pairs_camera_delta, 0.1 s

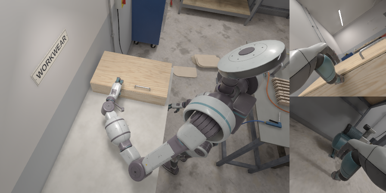R 306 160 2026, -25 49 84, -93 -36 -7, 64, tips 21 16 153, 30 100 155, 5 101 155. L -188 -84 1393, 11 -29 95, -17 94 31, 53, tips 21 -14 154, 30 -88 155, 6 -88 155. Base. Camera 2146, 6 -54 -84

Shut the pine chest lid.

R: position x=+0 y=+0 z=+0 thumb thumb_x=+0 thumb_y=+0 thumb_z=+0 index index_x=+0 index_y=+0 index_z=+0 middle middle_x=+0 middle_y=+0 middle_z=+0 | L: position x=+0 y=+1 z=+0 rotation rx=+0.0 ry=+0.0 rz=+0.1 grip=-12 thumb thumb_x=+1 thumb_y=-13 thumb_z=-1 index index_x=+0 index_y=+0 index_z=+0 middle middle_x=+0 middle_y=+1 middle_z=+0 | base forward=+0 left=+0 turn_left=+0.0
